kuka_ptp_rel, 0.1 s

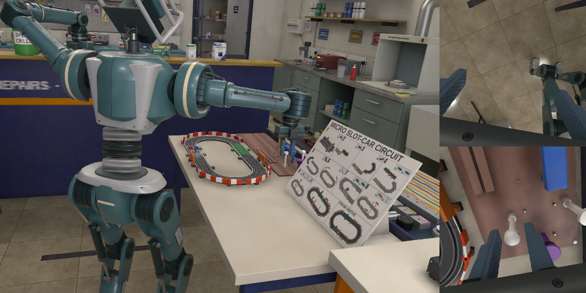R joints 73 79 -85 93 -94 79 -21, 415 -478 63, 0 0 -100, 57 -82 0, 30. L joints 13 129 -9 107 128 -85 8, 326 445 320, 0 0 -100, 0 -100 0, 110. Torso joints 430. Base. Camera -1078 -675 581, 90 29 -33, 33 -94 6

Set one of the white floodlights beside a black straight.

R: PTP_REL {A1 0.00, A2 -0.07, A3 0.00, A4 -0.07, A5 -0.01, A6 0.01, A7 -0.01}
R: GRIP(7.7)
